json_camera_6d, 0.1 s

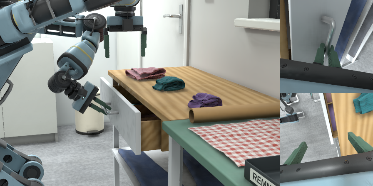R -48 -131 1288, 0 98 22, 96 -6 26, 110. L -129 65 1500, 79 51 33, -55 84 3, 12. Base. Camera 1085, 0 -97 -22
{"right": {"position": [-0.048, -0.131, 1.288], "rotation": [-0.269, -0.213, 0.939, 0.963, -0.062, 0.261], "gripper": 0.110}, "left": {"position": [-0.129, 0.065, 1.500], "rotation": [0.264, 0.207, -0.942, -0.548, 0.836, 0.030], "gripper": 0.012}, "base": [0.000, 0.000, 0.000]}

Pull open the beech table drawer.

{"right": {"position": [-0.048, -0.131, 1.288], "rotation": [-0.269, -0.212, 0.940, 0.963, -0.062, 0.261], "gripper": 0.110}, "left": {"position": [-0.170, 0.068, 1.489], "rotation": [0.260, 0.211, -0.942, -0.599, 0.801, 0.014], "gripper": 0.000}, "base": [0.000, 0.000, 0.000]}
